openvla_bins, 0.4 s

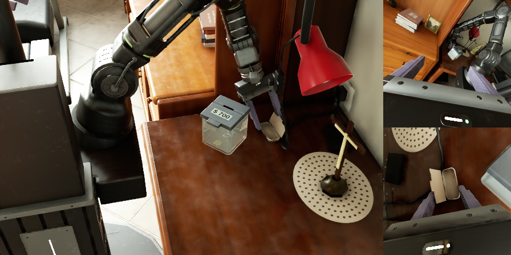R 229 -22 1464, 35 85 39, -90 42 -9, 60. L -486 -351 1374, 93 33 16, 3 37 -93, 110. Camera 1008, -2 -74 -68

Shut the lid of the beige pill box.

127 129 128 128 128 128 122 128 128 128 128 128 128 255
